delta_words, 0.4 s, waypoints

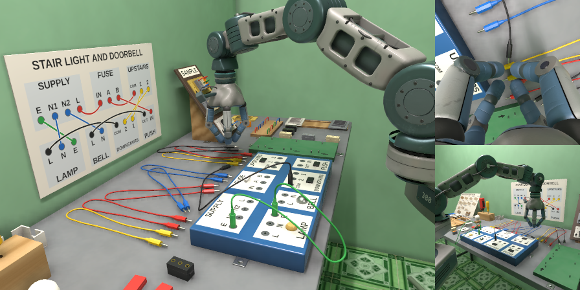R 17 294 908, 1 100 -1, 1 1 100, 19, tips 0 -19 158, 19 0 158, 0 19 158, -19 0 158. Base. Camera 396, -2 33 94, 100 5 0

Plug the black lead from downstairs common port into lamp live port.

R left 5 down 50 near 2 tipaway 4 cw 2 tipright 3 close 1t500500500i501500500m500500500r499500500 B500500500
